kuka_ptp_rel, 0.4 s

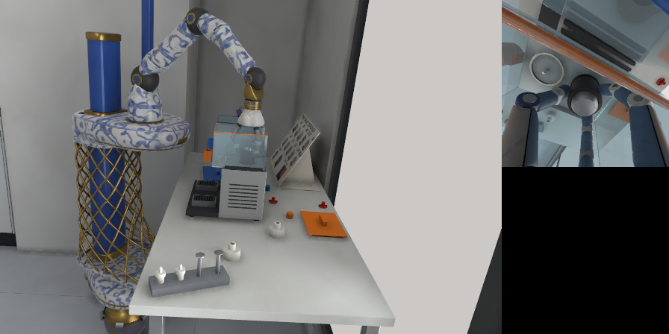R joints -4 40 -14 88 10 53 -40, 577 -53 960, 0 -1 -100, 89 45 -1, 49, tips 0 -33 147, 30 14 147, -25 18 147. Torso joints 581. Base. Camera 1161 -1249 1349, -41 86 -32, 89 45 9

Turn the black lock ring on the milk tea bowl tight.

PTP_REL {A1 -0.03, A2 -1.48, A3 -0.08, A4 -0.66, A5 -0.57, A6 2.12, A7 -0.23}
GRIP(58.8)
SET_thumb({thumb_x 0.0, thumb_y -5.1, thumb_z 0.3})
SET_index({index_x 2.4, index_y 3.2, index_z 0.1})
SET_middle({middle_x -7.5, middle_y 1.5, middle_z 0.4})
